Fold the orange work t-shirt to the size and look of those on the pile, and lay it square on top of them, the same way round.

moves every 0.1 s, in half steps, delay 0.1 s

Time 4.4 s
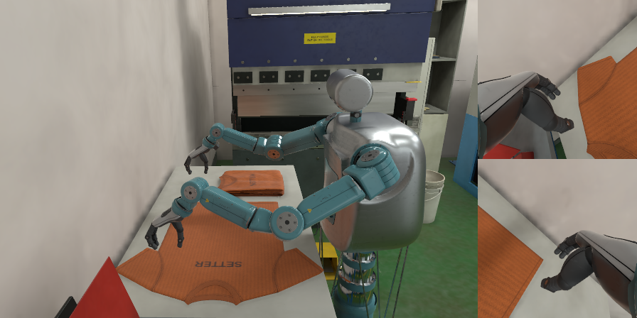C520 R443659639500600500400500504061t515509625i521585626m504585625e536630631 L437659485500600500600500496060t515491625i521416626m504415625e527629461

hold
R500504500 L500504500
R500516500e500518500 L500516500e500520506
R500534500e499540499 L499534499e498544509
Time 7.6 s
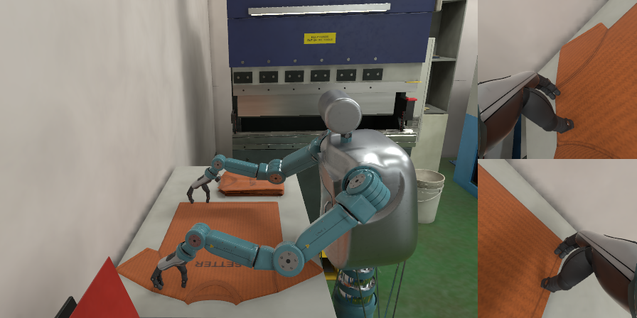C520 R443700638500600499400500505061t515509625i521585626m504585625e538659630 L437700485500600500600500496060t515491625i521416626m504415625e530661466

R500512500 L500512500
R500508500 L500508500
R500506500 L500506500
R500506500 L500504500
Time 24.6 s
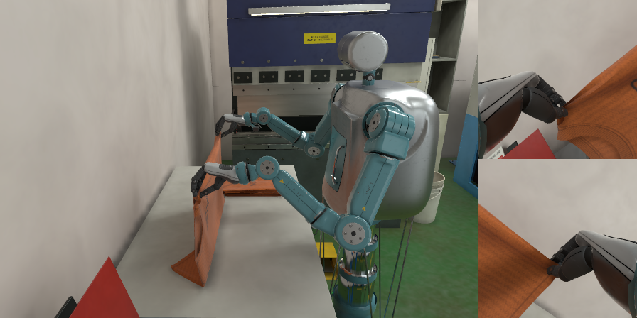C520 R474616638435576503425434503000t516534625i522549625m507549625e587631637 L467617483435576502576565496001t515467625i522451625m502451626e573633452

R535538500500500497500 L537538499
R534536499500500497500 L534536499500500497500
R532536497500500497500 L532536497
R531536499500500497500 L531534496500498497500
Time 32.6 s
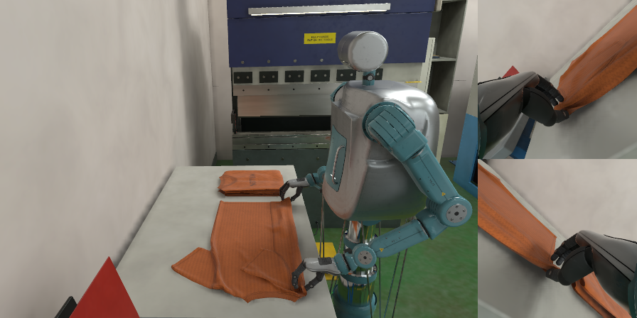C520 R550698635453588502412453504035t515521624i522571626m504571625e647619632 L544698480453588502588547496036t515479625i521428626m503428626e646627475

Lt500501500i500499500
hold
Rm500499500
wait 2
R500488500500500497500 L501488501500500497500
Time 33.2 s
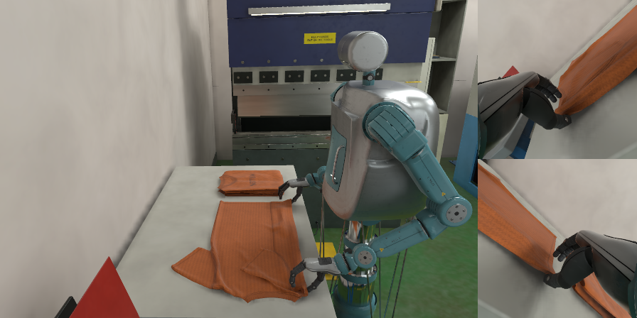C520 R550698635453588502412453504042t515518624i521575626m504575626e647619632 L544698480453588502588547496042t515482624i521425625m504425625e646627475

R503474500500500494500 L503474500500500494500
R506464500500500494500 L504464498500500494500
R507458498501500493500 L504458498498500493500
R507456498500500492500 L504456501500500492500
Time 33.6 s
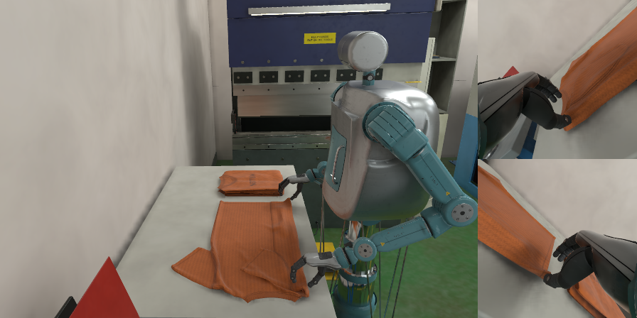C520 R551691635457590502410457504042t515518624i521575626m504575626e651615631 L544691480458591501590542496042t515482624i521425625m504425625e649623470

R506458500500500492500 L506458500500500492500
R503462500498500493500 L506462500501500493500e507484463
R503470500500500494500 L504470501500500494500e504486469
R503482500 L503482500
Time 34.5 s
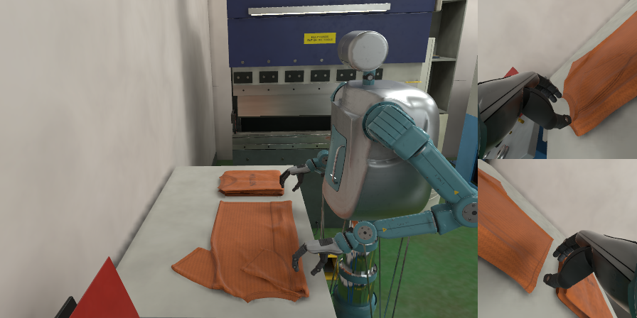C520 R553682635463593502407463504042t515518624i521575626m504575626e655611630 L546682480463593501593537496042t515482624i521425625m504425625e651620462

R469476501498500493500e487520493 L468476508500500494500
R458468502500500492500 L455466510500500492500
R450462501500500492500 L450462513501500490500
R443456502500500489500 L443456515500500489500
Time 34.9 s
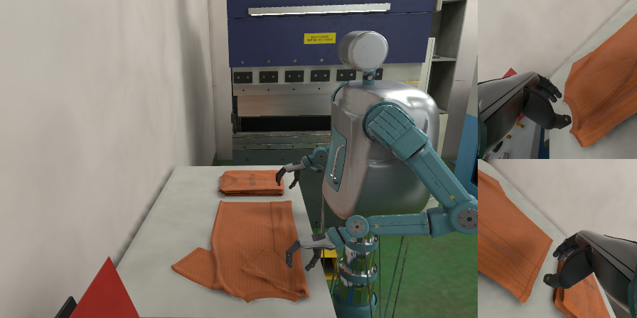C520 R546677635467595502406467504042t515518624i521575626m504575626e651617628 L539676482467595501594533496042t515482624i521425625m504425625e643625455

R439452504498500487500 L438452517498500487500
R435450503498500487500 L436448517499500486500
R434448501499500486500 L433448517499500486500
R432444503499500486500 L431446518499502486500
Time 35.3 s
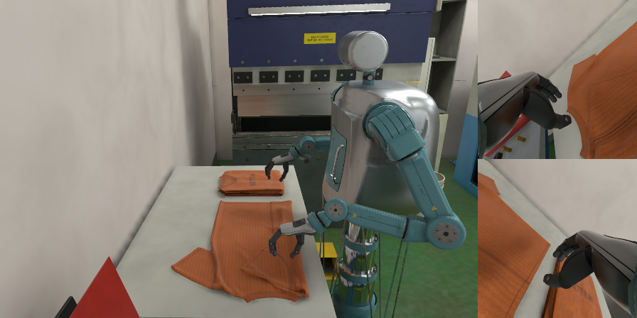C520 R533666635476597501403476505042t515518624i521575626m504575626e637625633 L526666485477597500597523496042t515482624i521425625m504425625e623634453

R431444504499500486500 L429444518499500486500
R432446503499500486500 L429446518499500486500
R434448501499500486500 L430448517499500486500
R435450503498500487500 L433450517501500487500
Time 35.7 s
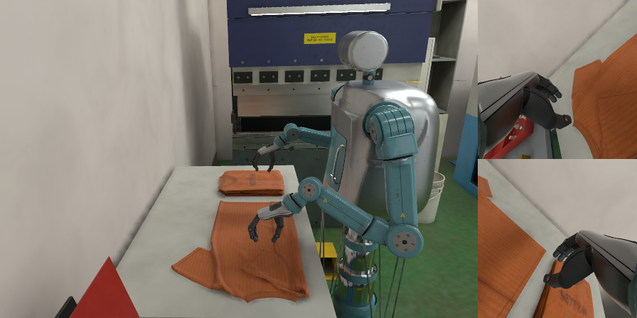C520 R518654636487599501401487505042t515518624i521575626m504575626e616627643 L511655489487599500599513496042t515482624i521425625m504425625e596639457

R438452503500500489500 L436452517501500487500
R443454502500500489500 L443454515500500489500
R449458502498500490500 L447458513498500490500
R455464502500500492500 L454464512500500492500
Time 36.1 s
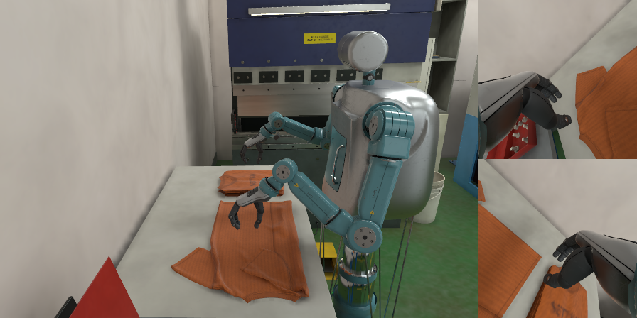C520 R506644636496600500400496505042t515518624i521575626m504575626e596624649 L498644492496600500600504496042t515482624i521425625m504425625e574636463

R463470501501498493500 L464470510501500493500
R480482501 L479482505
R494494500499500499500
hold
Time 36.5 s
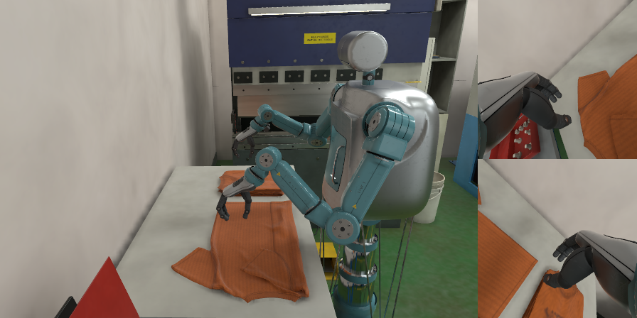C520 R500639636501600501400501504042t515518624i521575626m504575626e588621650 L491639494501600500600499496042t515482624i521425625m504425625e566634465

hold
hold
R499502499 L499500499
R498500496 L498500496 B500499500
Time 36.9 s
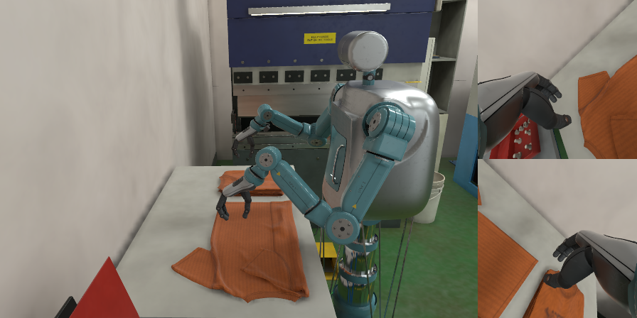C520 R500639636501600500400501504042t515518624i521575626m504575626e588621650 L491639494500600500600500496042t515482624i521425625m504425625e567634465

R500500494 L500500494 B500497500
R501500493 L500500494 B500496500
R500502492 L500500492 B500495500
R500500489 L500500489 B500494500
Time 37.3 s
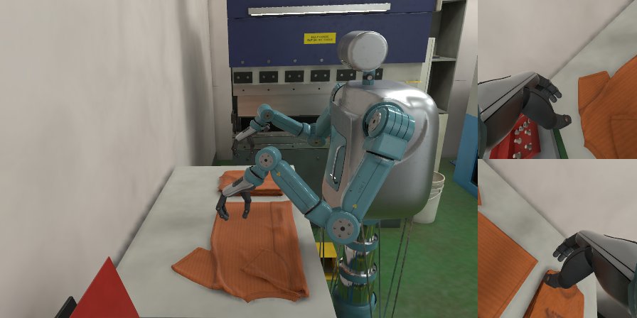C520 R500639636501600500400501504042t515518624i521575626m504575626e587622651 L491639494500600500600500496042t515482624i521425625m504425625e567634466

R499500486 L499500486 B500494500
R499500486 L498500485 B500493500
R499500483 L498500482 B500491500
R499500480 L499500480 B499490500
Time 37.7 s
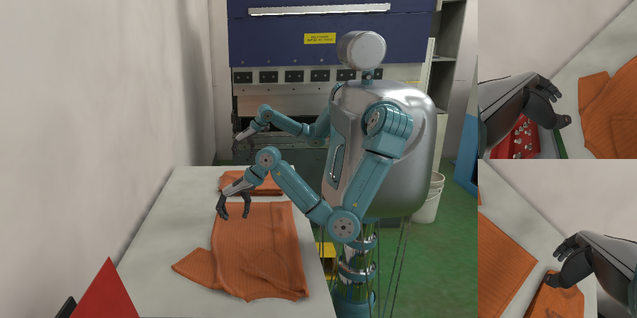C520 R500639636501600500400501504042t515518624i521575626m504575626e586622653 L491639494500600500600500496042t515482624i521425625m504425625e568633467

R498500479 L501500482 B499490500
R499500477 L501500479 B500489500
R499500475 L499502475 B500488500
R498500476 L497502473 B500488500
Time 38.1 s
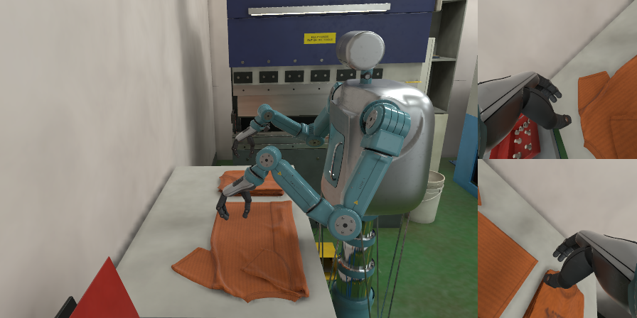C520 R500639636501600500400501504042t515518624i521575626m504575626e585624656 L491639494500600500600500496042t515482624i521425625m504425625e569633469

R499500475 L499500475 B500487500
R500500470 L499498472 B500486500
R497500470 L497500470 B500486500
R497500470 L497500470 B499485500
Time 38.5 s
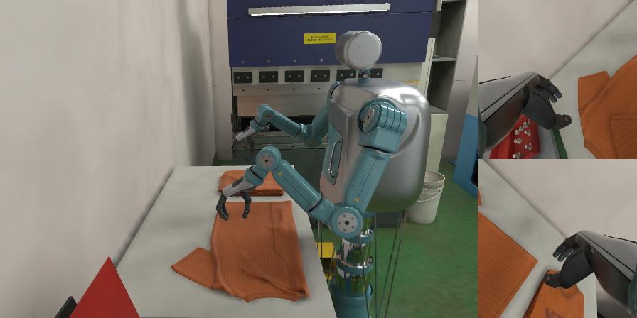C520 R500639636501600500400501504042t515518624i521575626m504575626e583625659 L491639494500600500600500496042t515482624i521425625m504425625e570633472

R497500468 L499500469 B499485500
R500500467 L500500467 B500484500
R499500469 L499500466 B500484500
R497502468 L496500466 B500484500
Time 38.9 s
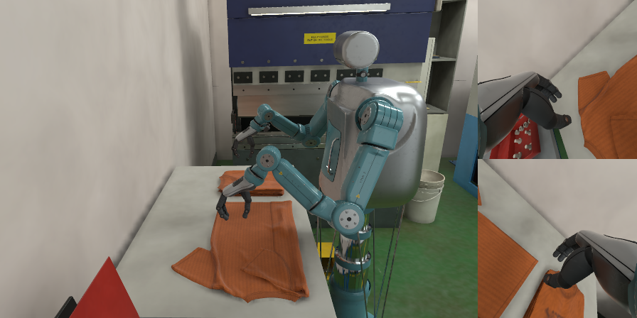C520 R500639636501600500400501504042t515518624i521575626m504575626e581626663 L491639494500600500600500496042t515482624i521425625m504425625e572632475

R499500466 L499500466 B500484500
R500500465 L500500465 B499483500
R497500465 L499500466 B499483500
R499498466 L497500468 B500483500
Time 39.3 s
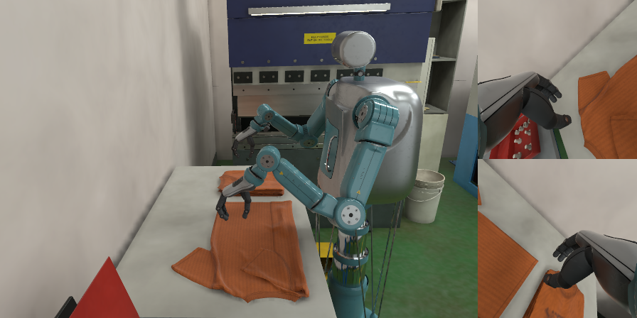C520 R500640636501600500400501504042t515518624i521575626m504575626e578628667 L491639494500600500600500496042t515482624i521425625m504425625e574631479

R499500466 L497500465 B500483500
R497502465 L497500465 B500484500
R499500466 L499500466 B500484500
R499500466 L499500466 B499484500
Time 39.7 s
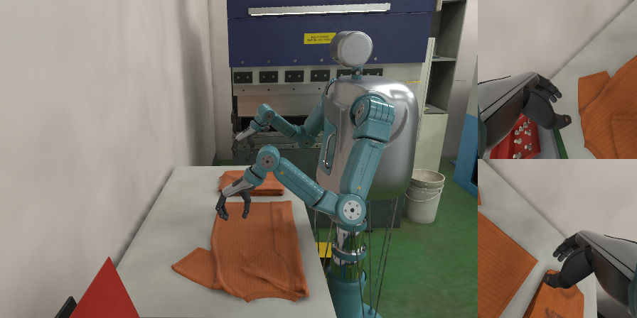C520 R500639636501600500400501504042t515518624i521575626m504575626e575629670 L491639494500600500600500496042t515482624i521425625m504425625e575629483

R497500468 L497500468 B499484500
R497500470 L499500469 B500484500
R499500469 L499500469 B500485500
R497500470 L497500470 B500486500
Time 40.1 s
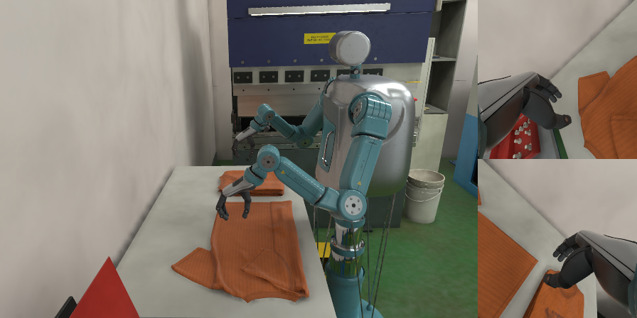C520 R500639636501600500400501504042t515518624i521575626m504575626e573630672 L491639494500600500600500496042t515482624i521425625m504425625e576628487

R499500469 L499500472 B500486500
R499500472 L499500472 B499486500
R499500475 L499500475 B499487500
R499500477 L500500476 B500488500
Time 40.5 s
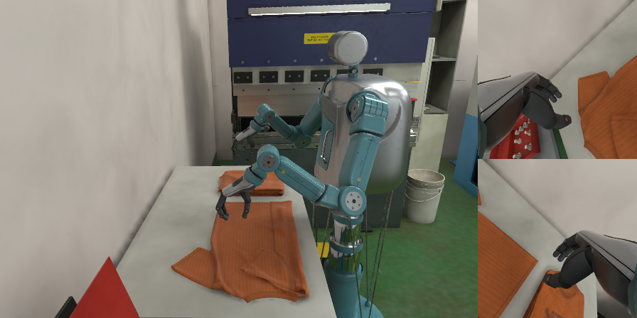C520 R500639636501600500400501504042t515518624i521575626m504575626e571630674 L491639494500600500600500496042t515482624i521425625m504425625e577627490

R499500477 L500500476 B500489500
R498500476 L498502476 B500490500
R498500479 L499500480 B500490500
R499500483 L499498483 B500491500
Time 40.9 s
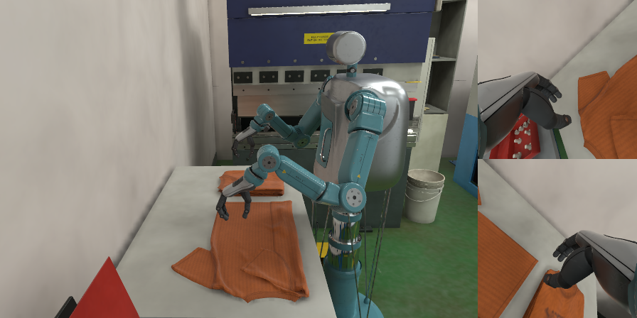C520 R500639636501600500400501504042t515518624i521575626m504575626e570631676 L491639494500600500600500496042t515482624i521425625m504425625e577626493

R499500486 L498500485 B500492500
R499500486 L498500485 B500493500
R499500486 L498500487 B500494500
R500500489 L501500490 B500495500
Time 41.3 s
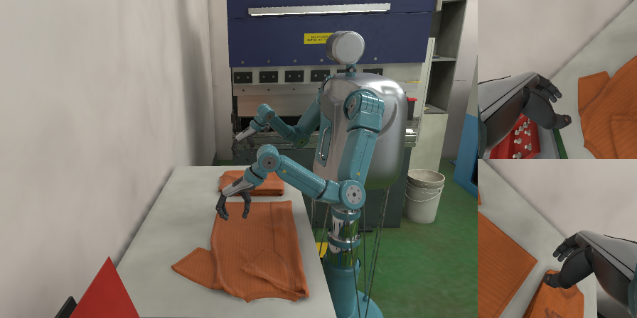C520 R500639637501600500400501504042t515518624i521575626m504575626e569631677 L491639494500600500600500496042t515482624i521425625m504425625e577625495

R500500492 L500500492 B500496500
R500500494 L500500494 B500497500
R501500496 L498500496
R500500497 L500500497
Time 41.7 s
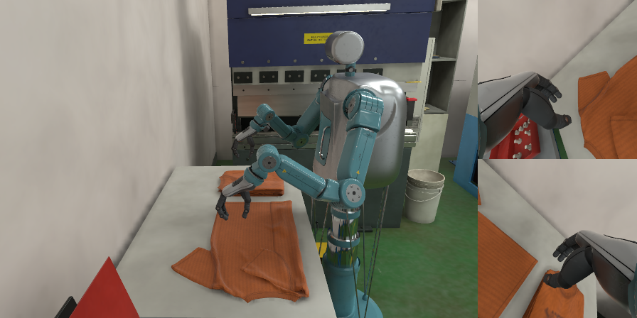C520 R500639637501600500400501504042t515518624i521575626m504575626e568631677 L491639494500600500600500496042t515482624i521425625m504425625e578625496

hold
hold
hold
R489500500t500499500i500501500m500501500 L481500509t500501500i500499500m500499500
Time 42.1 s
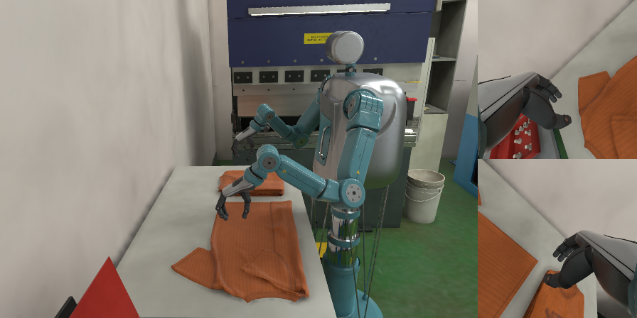C520 R500639636501600500400501504042t515518624i521575626m504575626e568631677 L491639494500600500600500496042t515482624i521425625m504425625e578624496

R477502501t500498500i500502500m500502500 L460502517
R467502500 L442502525
R462502500 L433502528
R460502502 L428502531
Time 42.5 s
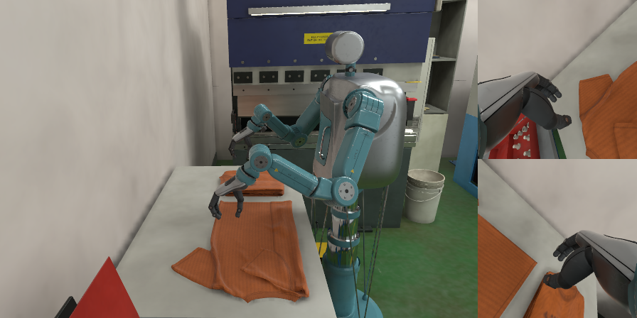C520 R493640636501600500400501504045t515517624i521577626m504577626e565629675 L480640499501600500600499496044t515483624i521424625m504424626e568622500

R458502502 L423502533
R453502500 L419502537
R453502500 L417502537
R455502502 L417502537
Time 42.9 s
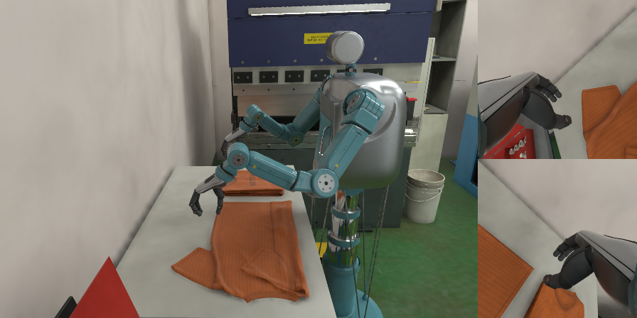C520 R485640636501600500400501504046t515516624i521577626m504577626e560626673 L465640505501600500600499496044t515483624i521424625m504424626e553615507

R456502500 L419502534
R459502500e476478502 L425502531
R462502500500500503500e475474512 L430502531500500503500
R466502501e479478508 L440502526
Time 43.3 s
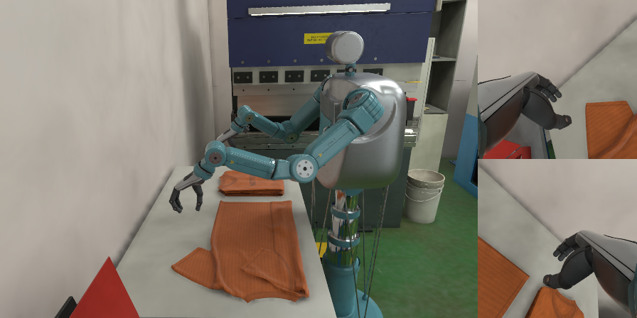C520 R474641636500600500400500504046t515516624i521577626m504577626e554621673 L446641513501600500600499496044t515483624i521424625m504424626e540604516

R475500501 L453500522
R486500501 L472500512
hold
hold
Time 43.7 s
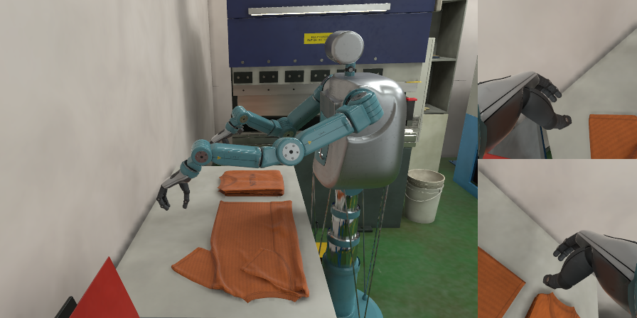C520 R471641637500600500400500504046t515516624i521577626m504577626e552619673 L440641516500600500600500496044t515483624i521424625m504424626e535595520

hold
hold
R500506500e500508497 L499506499e499508501
R500516500e501522493 L500518500e499520501
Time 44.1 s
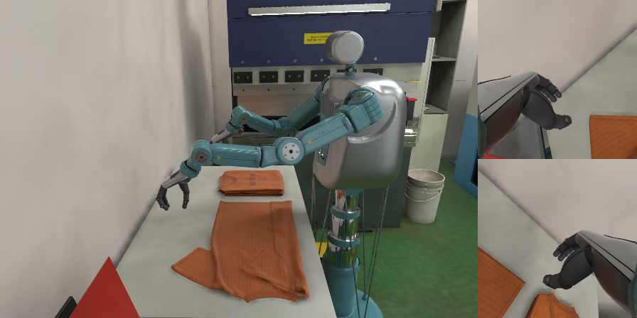C520 R471641636500600500400500504046t515516624i521577626m504577626e552620673 L440641515500600500600500496044t515483624i521424625m504424626e535596520

R499528499e500534492 L500530500e500534500
R499538499e500544492 L500538500e499544499
R500548500e501550493 L500546500e499550499
R500550500e503550494 L500550500e499550499
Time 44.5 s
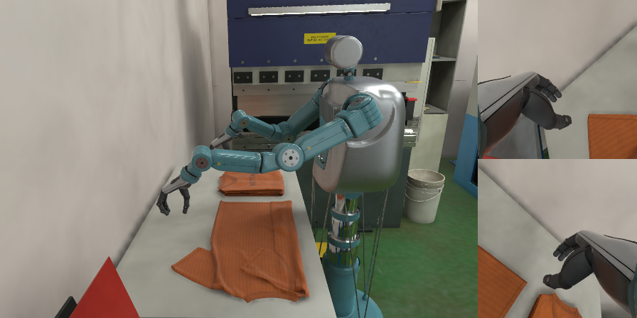C520 R471648636500600500400500504046t515516624i521577626m504577626e553629671 L440648516500600500600500496044t515483624i521424625m504424626e535605520

R500544500e500546494 L499544499e499548499
R500540500e498544496 L500540500e497548497
R500538500e497544497 L500538500e497548497
R500538500e497544497 L500540500e497548497
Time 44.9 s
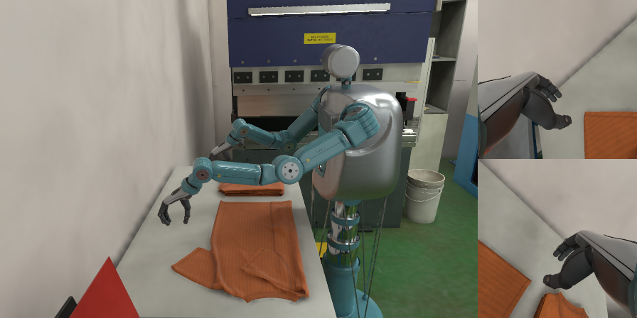C520 R471658636500600500400500504046t515516624i521577626m504577626e553639670 L439658516500600500600500496044t515483624i521424625m504424626e535616520

R500538500e496544496 L500538500e497548497
R500538500500500497500e496544496 L500538500e497548497
R500538500e494544497 L500536500e497548497
R500536500500500500500e496544499 L500538500e497550497
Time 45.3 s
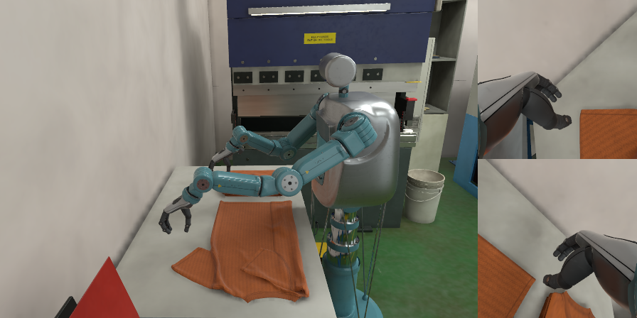C520 R471666636501600500400501504046t515516624i521577626m504577626e552648669 L439666516500600500600500496044t515483624i521424625m504424626e534627519

R500538500e499546499 L500540500e497550497
R500538500e497546497 L500538500e497548494
R500540500e497546497 L500538500e497548494
R500538500e496546499 L500536500e496548496
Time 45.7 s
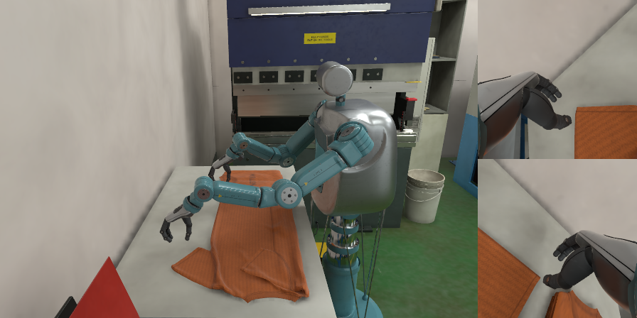C520 R471674636501600500400501504046t515516624i521577626m504577626e552658669 L439675516500600500600500496044t515483624i521424625m504424626e534638518

R500536500e496546499 L500538500e496550496
R500538500e496548496 L500540500e496552496
R500540500e497550494 L500542500e497552497
R500540500e497548494 L501538499e496552496
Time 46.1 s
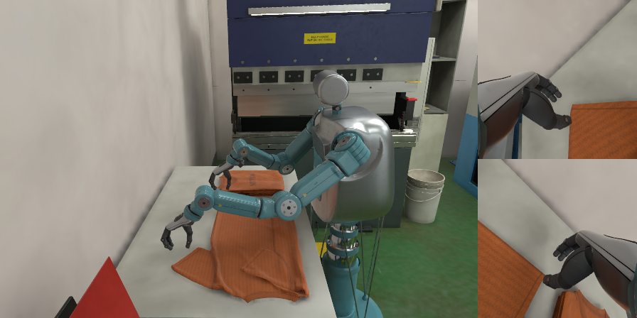C520 R471683636501600500400501504046t515516624i521577626m504577626e551668668 L439683516500600500600500496044t515483624i521424625m504424626e534649517

R500538500e496548496 L500536500e497550494
R500532500e494548495 L500532500e495550493
R500522500e491544495 L500522500e495546493
R500510500e494526495 L500508500e496526496
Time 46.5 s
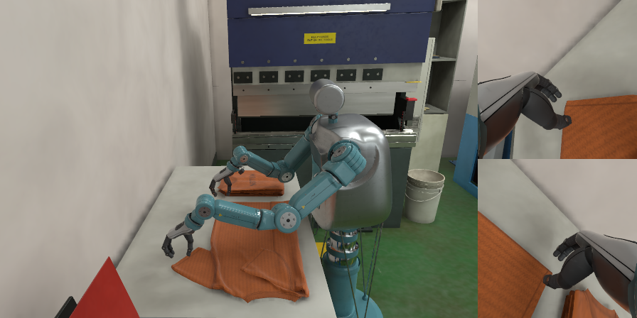C520 R471690636501600500400501504046t515516624i521577626m504577626e550678667 L439691515500600500600500496044t515483624i521424625m504424626e533660516

Re500510494
hold
R500502500500500500500
R500502500 L500504500
